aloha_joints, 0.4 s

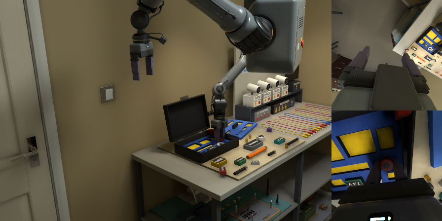R joints 46 54 -97 88 -44 -22 -42, 340 -344 50, 0 0 -100, -37 -93 0, 36. L joints -38 136 45 113 -72 30 149, 448 291 545, 0 0 -100, 0 -100 0, 94. Torso joints 748. Base. Camera -228 1445 803, 43 -85 -29, -90 -44 -4
[-0.665, 2.370, 0.788, 1.974, -1.261, 0.525, 2.605, 1.00, 0.801, 0.941, -1.699, 1.531, -0.765, -0.391, -0.741, 0.38, 0.748, 0.000, 0.000, 0.000]

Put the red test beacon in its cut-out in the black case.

[-0.665, 2.370, 0.788, 1.974, -1.261, 0.525, 2.605, 1.00, 0.801, 0.940, -1.700, 1.527, -0.763, -0.389, -0.743, 0.54, 0.748, 0.000, 0.000, 0.000]
